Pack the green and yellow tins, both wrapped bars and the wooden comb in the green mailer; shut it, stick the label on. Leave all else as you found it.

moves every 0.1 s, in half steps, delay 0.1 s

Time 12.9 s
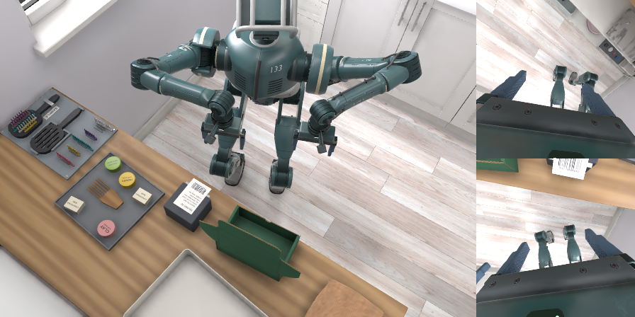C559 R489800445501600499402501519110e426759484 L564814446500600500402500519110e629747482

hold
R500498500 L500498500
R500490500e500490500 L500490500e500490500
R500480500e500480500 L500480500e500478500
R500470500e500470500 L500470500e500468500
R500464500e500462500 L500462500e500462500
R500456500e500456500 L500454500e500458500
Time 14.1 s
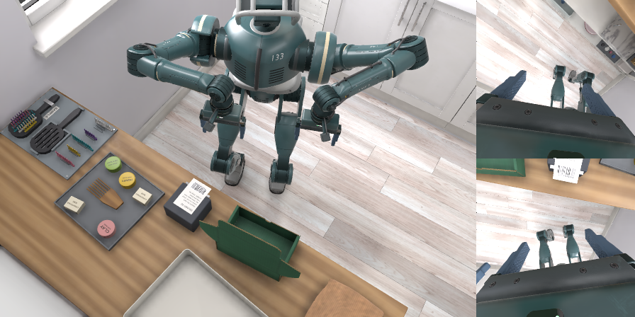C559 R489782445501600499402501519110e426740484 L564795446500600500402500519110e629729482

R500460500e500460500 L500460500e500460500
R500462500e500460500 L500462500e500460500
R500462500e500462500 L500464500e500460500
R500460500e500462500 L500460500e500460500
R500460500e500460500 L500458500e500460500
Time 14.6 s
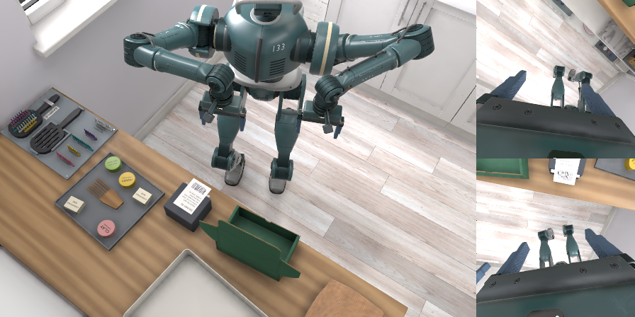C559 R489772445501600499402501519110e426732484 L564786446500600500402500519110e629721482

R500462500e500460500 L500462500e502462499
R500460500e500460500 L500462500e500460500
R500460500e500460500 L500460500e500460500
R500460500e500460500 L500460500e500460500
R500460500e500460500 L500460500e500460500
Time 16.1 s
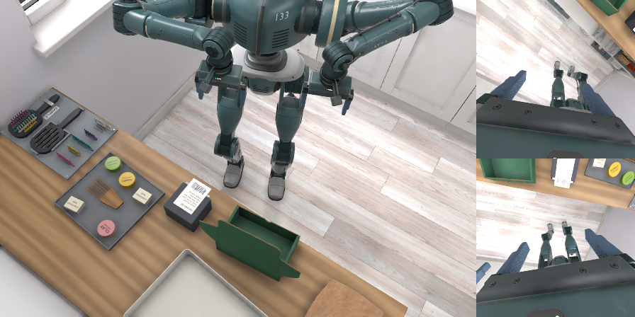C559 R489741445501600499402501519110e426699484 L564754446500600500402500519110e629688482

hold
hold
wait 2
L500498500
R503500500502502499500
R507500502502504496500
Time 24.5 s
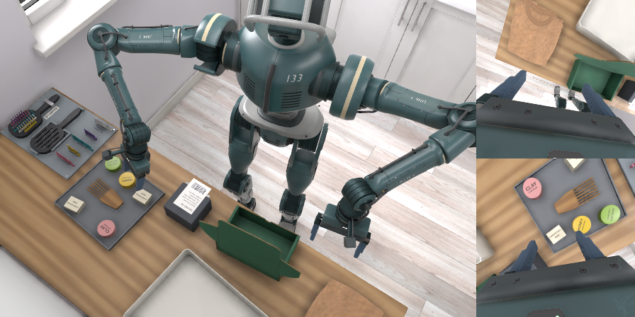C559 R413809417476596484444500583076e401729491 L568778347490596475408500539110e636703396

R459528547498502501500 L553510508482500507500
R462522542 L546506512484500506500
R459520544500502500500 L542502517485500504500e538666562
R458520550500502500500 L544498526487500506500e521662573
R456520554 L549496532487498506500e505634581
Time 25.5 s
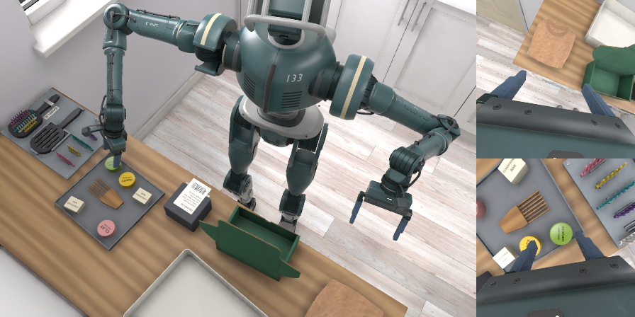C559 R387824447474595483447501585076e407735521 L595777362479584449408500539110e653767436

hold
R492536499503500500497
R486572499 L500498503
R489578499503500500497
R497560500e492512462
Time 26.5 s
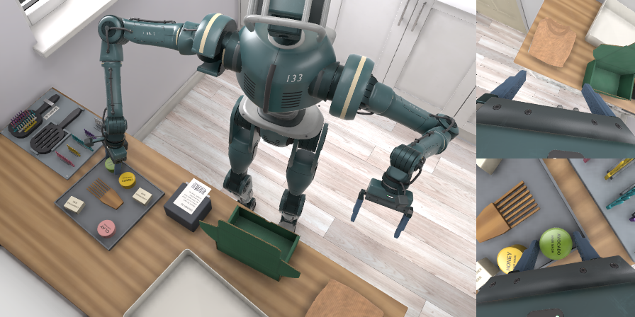C559 R385840446474595485447499585064e404737510 L595778361479584450408500539110e653767436

R500500500500500500497
hold
R500500500500500500497
hold
R500500500500500500497
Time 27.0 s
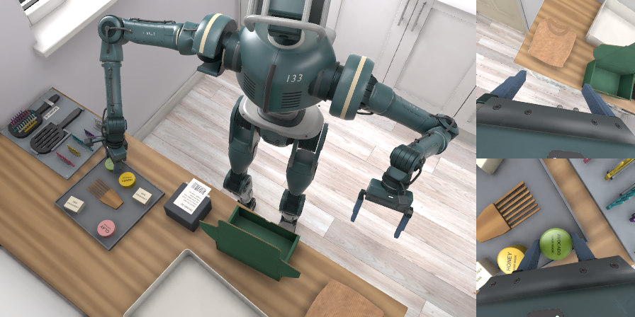C559 R385840446474595485447499585057e404737510 L595778361479584450408500539110e653767436

hold
R500500500500500500497
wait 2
R509460492
R523426484
R550428469498498501500
R572452456500496500500
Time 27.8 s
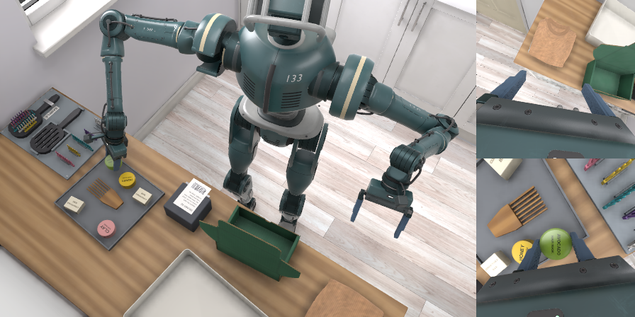C559 R391828443474595484447499585057e405735514 L595778361479584450408500539110e653767436

R583468447500494500500
R586474444500494500500
R589478448500494500500
R589480448500494500500e489500426
R589482448500494500500
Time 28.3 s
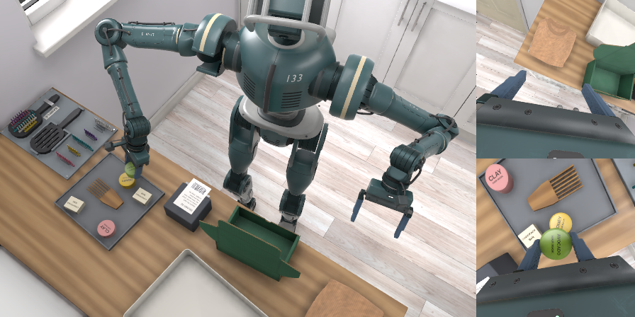C559 R414821428474595483442499582057e402736500 L595777361479584450408500539110e653767436

R589480445500492500500
R592482445499490498500
R592484448499490498500
R592486448502492499500e515502399
R590486446502492499500e526500393
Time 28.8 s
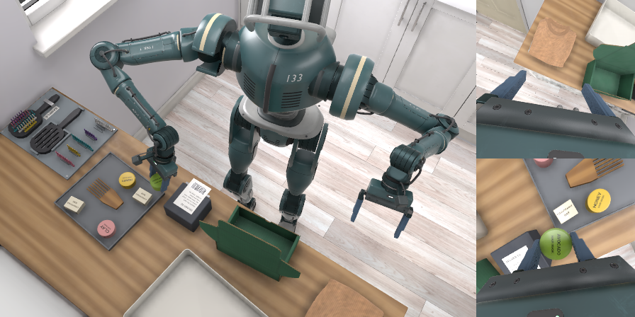C559 R438817414476595481436499577057e403738475 L595778361479584450408500539110e653767436

R592486445500490500500e531504399
R592486445500488500500e538506404
R592488448500488500500e546504405
R590490446499488498500e552506413
R590492446499490498500e559510418
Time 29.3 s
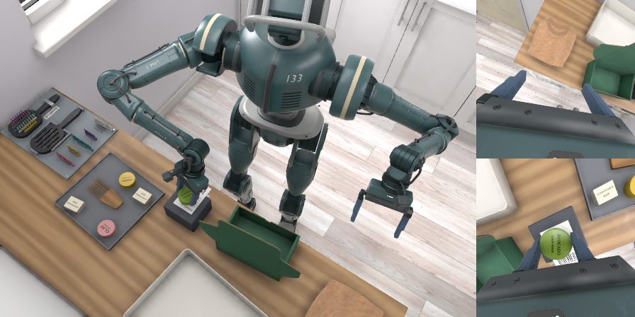C559 R463813399478595479429499570057e414739448 L595778361479584450408500539110e653767436

R592494448499488498500e563506422
R592498448500488500500
R592496445498488501500
R592502445500488500500
R592504445499488498500e579506445
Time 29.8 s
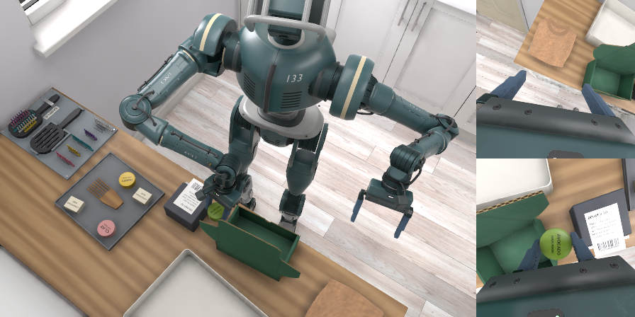C559 R488813384480595477422499562057e434742429 L595778361479584450408500539110e653767436

R589506445499488498500
R589508445500486500500
R589512445500486500500
R588514443497486500500
R587516442497488500500e593512478
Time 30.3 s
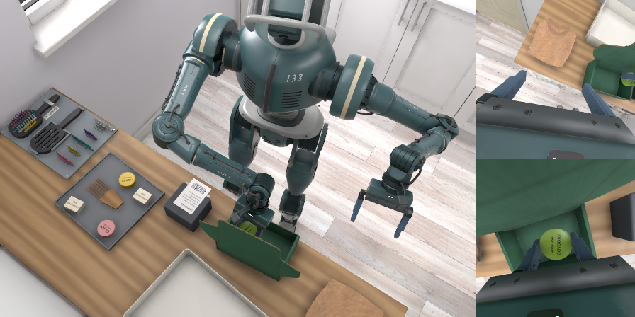C559 R512816369483595475415499552057e458746418 L595778361479584450408500539110e653767436

R579516445499488498500
R549510465
hold
hold
hold
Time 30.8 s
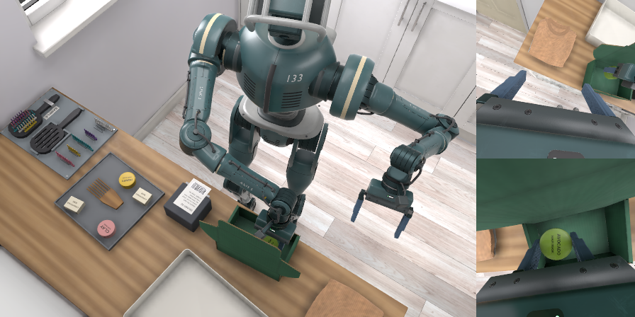C559 R523818361485595474412500548057e471748415 L595778361479584450408500539110e653767436

R500500500
hold
R497520497498500501500
R491556489
R489578486
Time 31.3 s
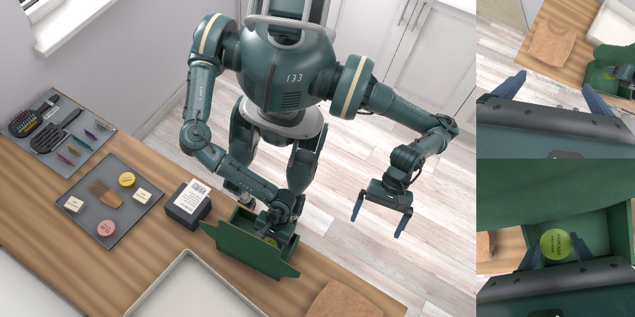C559 R523823360485595473412500548057e472751416 L595778361479584450408500539110e653767436

R490580488500498500500
R494568492e520532509
R497556497 L500500500
R499536498497500500510
R501516502
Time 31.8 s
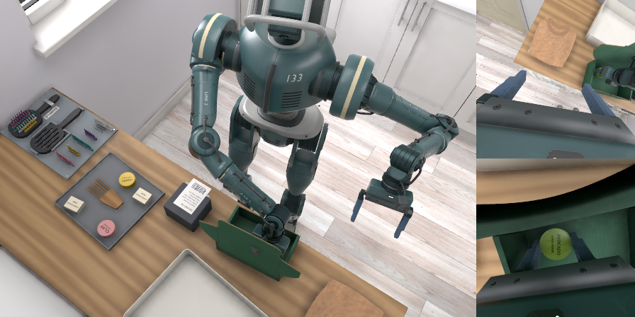C559 R521840358485595473412500547057e477760419 L595778361479584450408500539110e653767436

R500502500500500500500
hold
hold
hold
R504456505
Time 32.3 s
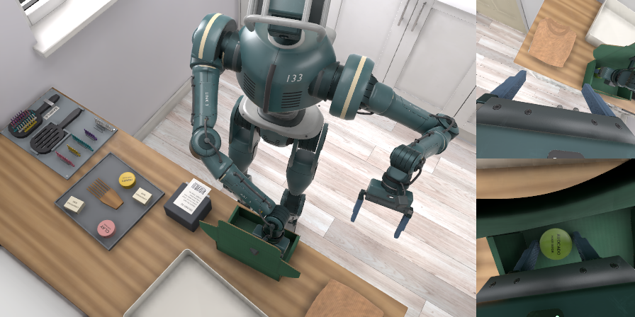C559 R521841358485595473412500547067e477760419 L595778361479584450408500539110e653767436

R502414512
R476410525498500501500e434442489
R448430540e415448497
R424454550497502503500e401460512
R412468554e395470524
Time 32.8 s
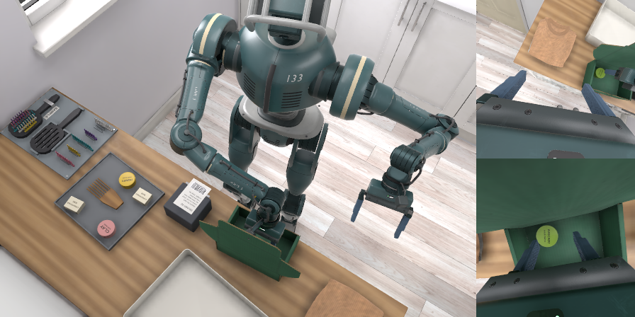C559 R512822366484594470412500547067e459748418 L595778361479584450408500539110e653767436

R405478555498500501500e397474533
R404484550e405478539
R402490547e410478545
R399492544500500503507
R399494541
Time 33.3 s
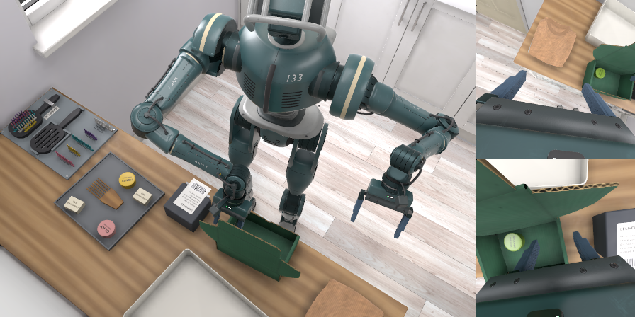C559 R486817380483594469412500547067e433742429 L595778361479584450408500539110e653767436

R398498540
R399500534e428480570
R396504531e435482575
R395504527e441488580
R395508524502500499500e451488576
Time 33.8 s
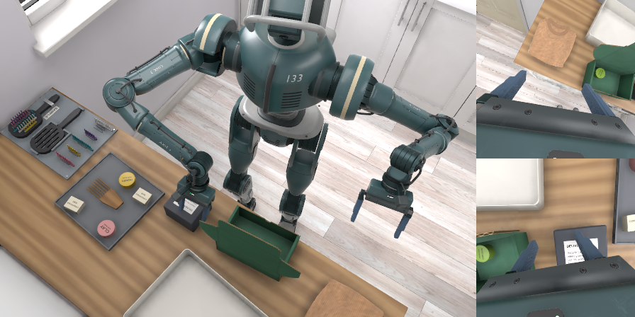C559 R458817389483593469412500547074e413738450 L595777361479584450408500539110e653767436

R396510521
R395512517
R392512514
R392514514
R395514511e486492545
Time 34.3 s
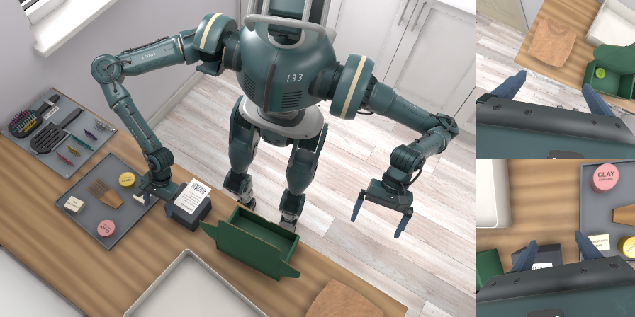C559 R432820394484594469411500546074e406736466 L595778361479584450408500539110e653767436

R394514510503502500500
R393512505
R391512507500500500500
R393512508
R395512511498500501500
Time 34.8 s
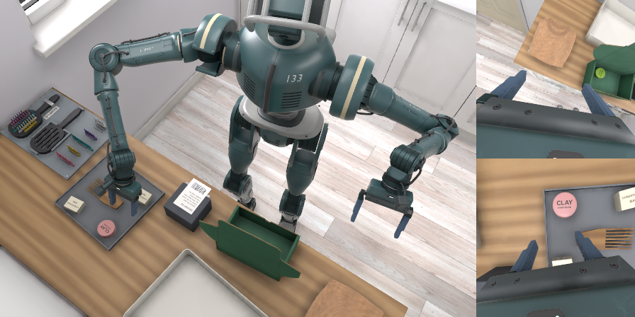C559 R401824396484594470412500547074e402736478 L595778361479584450408500539110e653767436

R394510512e499502514
R394506512498500501500e499502506
R393504515497500503500e500504503
R396502521
R395500527497500503500
